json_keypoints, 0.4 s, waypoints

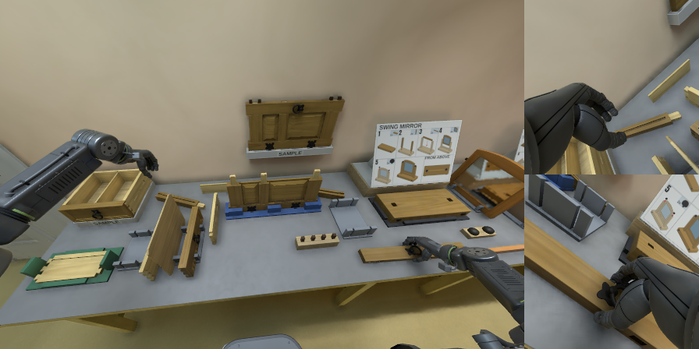R 374 -618 18, 5 14 -99, 100 0 5, 41, tips 14 12 104, 17 66 105, 4 65 105, -10 66 102, -23 67 91. L 637 344 291, -2 -4 -100, -100 8 2, 26, tips 13 -20 105, 18 -59 106, 3 -58 105, -10 -59 102, -23 -61 91. Base. Head -5 43. Camera 136 -9 714, 73 -7 -68, -9 -100 0
{"right": {"points": [368.4, -634.4, 136.7, 344.0, -617.7, 16.5, 404.9, -617.6, 19.6], "thumb": [13.5, 12.2, 104.4], "index": [17.4, 66.0, 105.3], "middle": [3.5, 65.3, 104.9], "ring": [-10.4, 65.9, 102.2], "little": [-23.0, 67.0, 91.5]}, "left": {"points": [639.5, 349.7, 410.7, 613.6, 346.2, 291.3, 659.7, 342.5, 290.3], "thumb": [12.7, -19.8, 104.6], "index": [17.7, -58.9, 105.7], "middle": [2.9, -58.3, 105.0], "ring": [-10.2, -59.2, 101.8], "little": [-22.9, -60.6, 91.5]}, "base": [0.0, 0.0, 0.000], "head": [-0.091, 0.751]}

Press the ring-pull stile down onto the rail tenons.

{"right": {"points": [368.9, -626.6, 198.6, 353.8, -610.5, 78.4, 399.6, -609.6, 81.6], "thumb": [12.8, 32.9, 100.5], "index": [17.5, 54.7, 104.3], "middle": [3.5, 57.3, 103.9], "ring": [-10.2, 62.6, 101.9], "little": [-23.0, 65.1, 91.5]}, "left": {"points": [611.6, 280.4, 471.2, 587.0, 268.6, 352.1, 633.4, 266.9, 351.7], "thumb": [12.7, -19.9, 104.6], "index": [17.7, -59.3, 105.6], "middle": [2.9, -58.4, 105.0], "ring": [-10.1, -59.3, 101.8], "little": [-22.9, -60.8, 91.5]}, "base": [0.0, -0.2, 0.000]}
